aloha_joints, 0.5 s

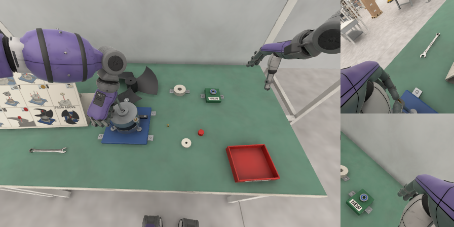R joints 101 66 -88 105 69 -56 33, 528 -265 209, 0 0 -100, 97 23 0, 96, tips 15 -12 123, 21 106 124, 4 106 125, -13 107 122. L joints 104 44 -113 96 101 -97 -150, 379 257 90, 7 3 -100, 93 -37 5, 0, tips 18 -34 106, 19 -55 108, 6 -44 72, -10 -40 64. Torso joints 503. Base. Head 4 55. Camera 115 5 537, 57 4 -82, 8 -100 0
[1.810, 0.770, -1.969, 1.673, 1.757, -1.696, -2.623, 0.00, 0.018, -0.034, 0.106, 0.019, -0.055, 0.108, 0.006, -0.044, 0.072, -0.010, -0.040, 0.064, 1.755, 1.145, -1.530, 1.835, 1.196, -0.973, 0.569, 1.00, 0.015, -0.012, 0.123, 0.021, 0.106, 0.124, 0.004, 0.106, 0.125, -0.013, 0.107, 0.122, 0.503, 0.000, 0.000, 0.000, 0.075, 0.962]

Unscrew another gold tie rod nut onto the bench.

[1.749, 0.898, -1.884, 1.530, 2.055, -1.492, -2.063, 0.00, 0.018, -0.040, 0.103, 0.020, -0.048, 0.104, 0.006, -0.044, 0.066, -0.010, -0.041, 0.058, 1.751, 1.143, -1.532, 1.832, 1.195, -0.970, 0.569, 1.00, 0.015, -0.012, 0.123, 0.021, 0.106, 0.124, 0.004, 0.106, 0.125, -0.013, 0.107, 0.122, 0.504, 0.000, 0.000, 0.000, 0.076, 0.961]
